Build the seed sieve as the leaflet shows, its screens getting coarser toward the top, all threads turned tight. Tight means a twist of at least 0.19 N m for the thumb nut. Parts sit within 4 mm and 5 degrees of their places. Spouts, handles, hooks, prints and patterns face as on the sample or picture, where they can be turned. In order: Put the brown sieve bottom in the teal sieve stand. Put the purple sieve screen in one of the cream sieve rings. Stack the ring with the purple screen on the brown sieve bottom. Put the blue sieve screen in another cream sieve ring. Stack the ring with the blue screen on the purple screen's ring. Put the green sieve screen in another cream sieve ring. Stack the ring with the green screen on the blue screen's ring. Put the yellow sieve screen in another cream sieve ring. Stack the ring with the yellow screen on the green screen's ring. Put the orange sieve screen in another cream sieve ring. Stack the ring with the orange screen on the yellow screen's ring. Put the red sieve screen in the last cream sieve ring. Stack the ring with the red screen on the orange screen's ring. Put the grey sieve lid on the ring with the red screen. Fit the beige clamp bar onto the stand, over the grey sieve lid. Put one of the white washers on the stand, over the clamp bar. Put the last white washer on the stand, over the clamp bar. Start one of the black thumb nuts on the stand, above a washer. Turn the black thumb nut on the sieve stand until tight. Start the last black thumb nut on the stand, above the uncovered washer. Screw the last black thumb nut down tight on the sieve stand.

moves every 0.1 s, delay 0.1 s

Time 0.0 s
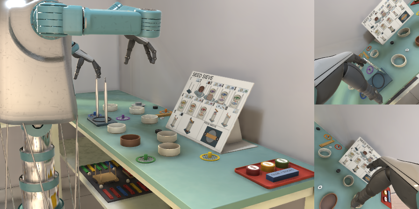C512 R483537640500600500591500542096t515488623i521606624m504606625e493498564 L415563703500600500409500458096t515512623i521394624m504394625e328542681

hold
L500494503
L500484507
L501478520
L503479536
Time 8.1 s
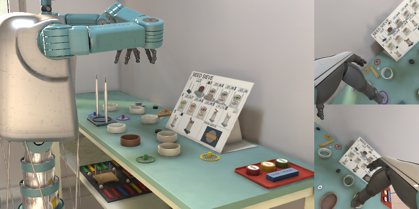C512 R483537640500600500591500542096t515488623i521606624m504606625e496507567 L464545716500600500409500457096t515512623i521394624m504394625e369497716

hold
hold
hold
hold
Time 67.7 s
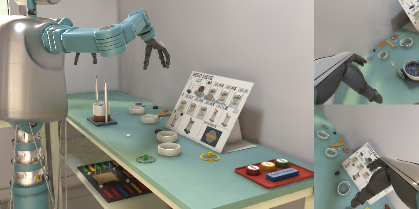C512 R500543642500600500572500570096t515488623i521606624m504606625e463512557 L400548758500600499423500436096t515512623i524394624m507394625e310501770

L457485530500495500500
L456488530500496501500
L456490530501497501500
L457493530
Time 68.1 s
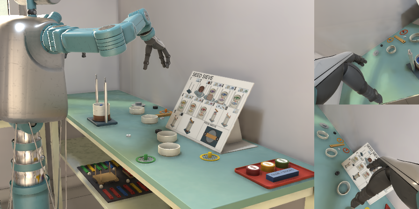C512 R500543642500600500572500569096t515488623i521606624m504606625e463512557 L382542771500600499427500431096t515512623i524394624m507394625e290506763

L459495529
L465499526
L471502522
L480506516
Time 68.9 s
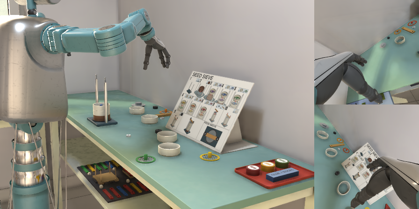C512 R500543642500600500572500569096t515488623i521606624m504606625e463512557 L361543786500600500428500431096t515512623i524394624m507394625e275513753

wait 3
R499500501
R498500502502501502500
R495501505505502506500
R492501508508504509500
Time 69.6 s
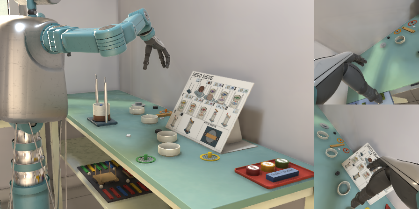C512 R500543643499600501572500569096t515488623i521606624m504606625e464512557 L361543786500600500428500431096t515512623i524394624m507394625e275513753

R488500511511505512500
R485498514514506516500
R483495516516508520500
R482492518518511524500
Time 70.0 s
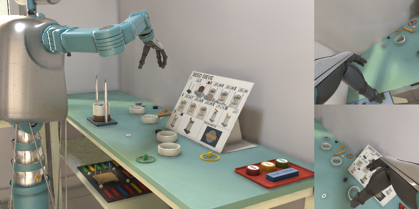C512 R493542649479596520577504563096t515488623i521606624m504606625e462512556 L361543786500600500428500431096t515512623i524394624m507394625e275513753

R481487520520513527500
R482482521522515532500
R485476520524516536500e495506495 Le500499500
R491470519526519540500e494507495
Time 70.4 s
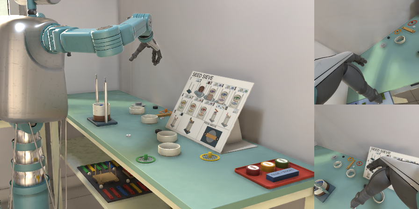C512 R485535658451570552584521551096t515488623i521606624m504606625e461513554 L361543786500600500428500431096t515512623i524394624m507394625e275513753

R498464517527521545500e494505493
R506461512527522550500e493504494
R515458508527523554500e494504495
R522459506526522557500e495504497
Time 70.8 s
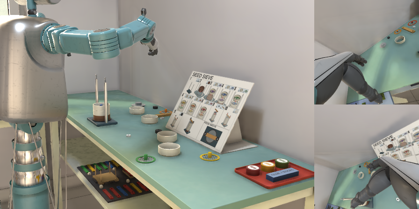C512 R485517666447505584571557541096t515488623i521606624m504606625e458515552 L361543786500600500428500431096t515512623i524394624m507394625e275513753

R524464505524519558500e499503500
R524471505522515558500e501503502
R524477504521513559500e502502503
R525484501521511560500e503501503
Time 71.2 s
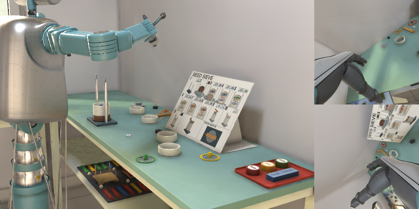C512 R495502668485452586528581551096t515488623i521606624m504606625e458516552 L361543786500600500428500431096t515512623i524394624m507394625e275513753

R527491499521510561500e503501503
R528499498521509563500e503502504
R527506497521508563500 L500500500
R524513497522508563500
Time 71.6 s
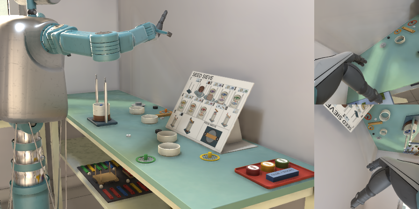C512 R511498667556446563465554577096t515488623i521606624m504606625e460517554 L361543786500600500428500431096t515512623i524394624m507394625e275513752

R521519497522508563500
R517523498522508562500
R513525500522509561500
R508525504522511559500
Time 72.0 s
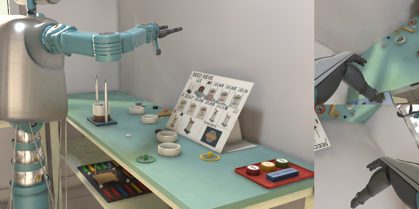C512 R520506665588491546454494588096t515488623i521606624m504606625e462517555 L361543786500600500428500431096t515512623i524394624m507394625e275513752

R503525507521512558500
R498526508520514556500
R495528507516516554500
R494529503511517548500
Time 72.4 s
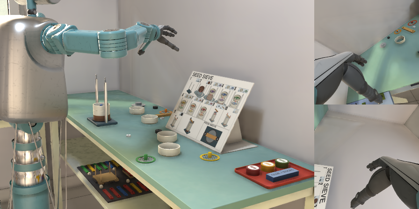C512 R520521667573558537506441581096t515488623i521606624m504606625e467513560 L361543786500600500428500431096t515512623i524394624m507394625e275513752

R496529497503517539500
R497527492495514530500
R496524490491511524500
R493521490491508521500
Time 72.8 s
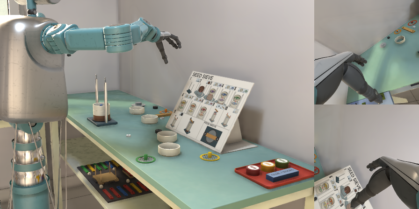C512 R518533666544586527549452573096t515488623i521606624m504606625e470510564 L361543786500600500428500431096t515512623i524394624m507394625e275513752

R489517491491507519500
R488514491491506517500
R487512493492504515500e503491507
R488509493493503513500e503491505 Le500503500
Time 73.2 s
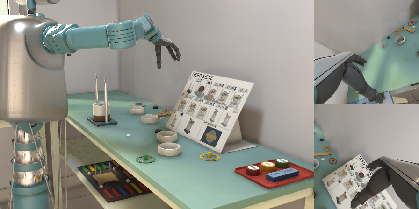C512 R512542661517598510568481571096t515488623i521606624m504606625e472507567 L361543786500600500428500431096t515512623i524394624m507394625e275513752

R489506494494502511500
R491505495495501509500
R493503497496501506500
R495502498498501503500
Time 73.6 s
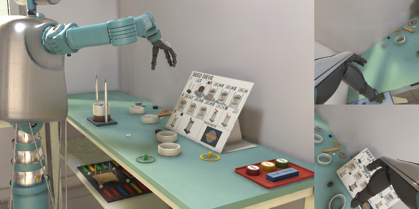C512 R507544658502600501571497570096t515488623i521606624m504606625e473505569 L361543786500600500428500431096t515512623i524394624m507394625e275514753

R498501499499500502500
hold
R500500500500500500500
hold
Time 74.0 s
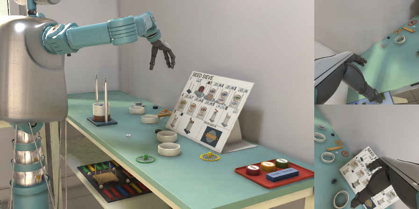C512 R506545657500600500572500570096t515488623i521606624m504606625e473505569 L361543786500600500428500431096t515512623i524394624m507394625e275513753

hold
hold
hold
Ri501500500m501500500
Ri502500500m502500500
hold
Ri502500500
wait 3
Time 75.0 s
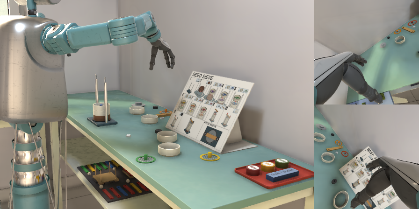C512 R506545657500600500572500570096t515488623i524605624m506606625e473505569 L361543786500600500428500431096t515512623i524394624m507394625e275513753

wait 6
R498502490500504500500t500505501i500492501m500494500
R494505479500508500500t500510501i500486501m500489500
R492509468500513500500t500511501i500486501m500488500
R491512463500516500500t500513500i500489500m500488500
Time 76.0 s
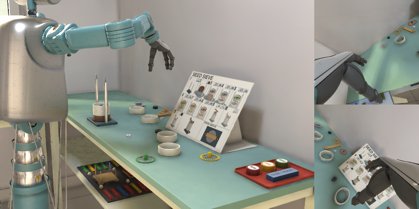C512 R504547650500600500579500562083t515497624i524593626m506597625e469510564 L361543786500600500428500431096t515512623i524394624m507394625e275513753

R491514463500518500500t500512500i500489500m500488500
R491516466499519500500t500512500i500489500m500488500
R492518469499519500500t500513500i500489500m501488500
R494519471499519500500t500512500i500490500m501488500
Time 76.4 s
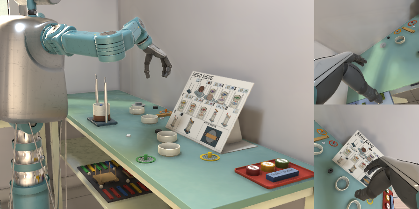C512 R501552637500600500591499541059t515509624i524582626m506584625e463517557 L361543786500600500428500431096t515512623i524394624m507394625e275514753

R495519473500518500500t500510500i500495500m500495500
R496520475500518500500t500502500i500496500m500495500
R496521477500519501500t500502500m500497500e489511494
R496522478499519501500t500502499i500497499
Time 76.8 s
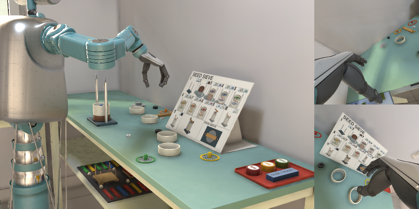C512 R498562624500600500599500512041t515518624i524574626m507575625e455524551 L361543786500600500428500431096t515512623i524394624m507394625e275513753

R496522479499519500500t501512498i499493499m500494499
R496523479499518500500t500502500i500499500m500499500
R497522480500518500500i500502500e494498495
R497522480500519500500t499495501e497492496
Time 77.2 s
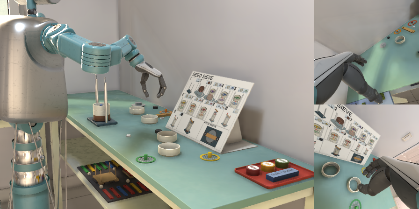C512 R497571616500600500599500485033t516523624i524571625m507572625e452525548 L361543786500600500428500431096t515512623i524394624m507394625e275513753

R496522480500519500500e499490498
R496523480500519500500e501489499
R496523480500519500500e502492500
R496523480499519500500e505492502
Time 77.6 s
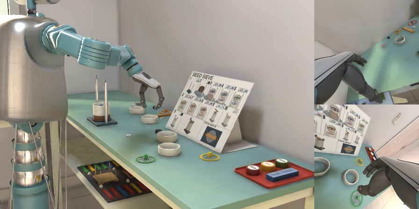C512 R495580608500600500592500462037t515521624i524573625m507573625e452522548 L361543786500600500428500431096t515512623i524394624m507394625e275513752

R496524480499518500500e506492503
R496525479500518500500e506492504
R496526479500519500500e507494504
R496527479500519500500e508495505
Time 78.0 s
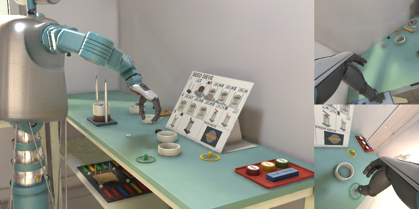C512 R494590600500600500579500438037t515520624i524573625m507573625e453519549 L361543786500600500428500431096t515512623i524394624m507394625e275513753

R496530478500519500500e510496507
R495532478500518500500e512496509
R495533481500517500500e514498511
R496531485500514500500e516500512
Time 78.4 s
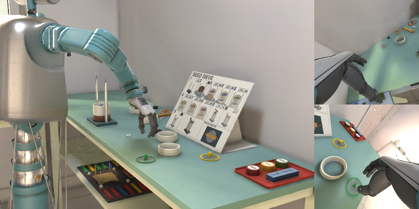C512 R492604590500600500557500418037t515520624i524573625m507573625e459517553 L361543786500600500428500431096t515512623i524394624m507394625e275513753

R498525490500510500500
R499518495500507500500
R500509498500504500500
R500503499
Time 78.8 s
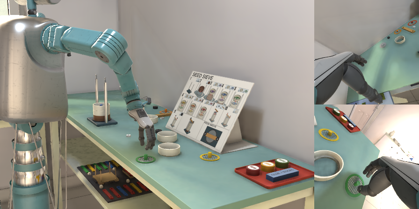C512 R491612587500600500548500412037t515520624i524573625m507573625e463518556 L361543786500600500428500431096t515512623i524394624m507394625e275513753

hold
hold
R500509500t500505500i500497500m500496500
R500517500t500510500i500492500m500490500
R500520500t500512500i500489500m500488500
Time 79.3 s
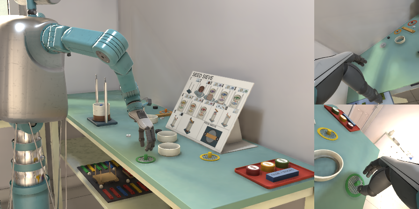C512 R491614587500600500547500412037t515521624i524573625m507572625e464518558 L361543786500600500428500431096t515512623i524394624m507394625e275513753

R500518500t500512500i500489500m500488500
R499514500t500504500i500490500m500494500
R499510500t500503500i500496500m500496500
R500505500i500501500
